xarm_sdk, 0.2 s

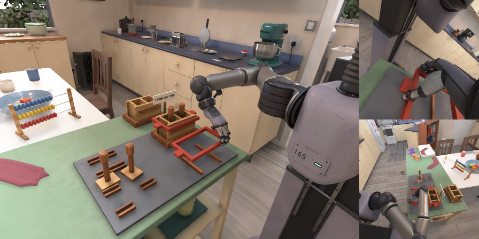R 141 -301 99, -20 2 -98, 3 100 1, 68, tips 14 -2 105, 17 77 105, 3 81 105, -10 84 102. Base. Camera 601 182 514, -44 -76 -48, -88 48 5
arm.set_servo_cartesian([140.6, -300.5, 98.8, 179.4, -11.6, 178.6])
arm.set_gripper_position(716)
arm.move_thumb(13.9, -1.7, 105.1)
arm.move_index(17.1, 77.2, 105.5)
arm.move_middle(3.2, 80.5, 105.5)
arm.move_ring(-10.4, 83.6, 102.3)
base.move(0.0, 0.0, 0.0)

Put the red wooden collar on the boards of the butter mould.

arm.set_servo_cartesian([140.6, -300.6, 103.9, 179.3, -11.7, 178.6])
arm.set_gripper_position(560)
arm.move_thumb(13.9, 31.7, 103.4)
arm.move_index(16.9, 57.3, 104.9)
arm.move_middle(3.2, 70.3, 104.8)
arm.move_ring(-10.3, 78.3, 103.1)
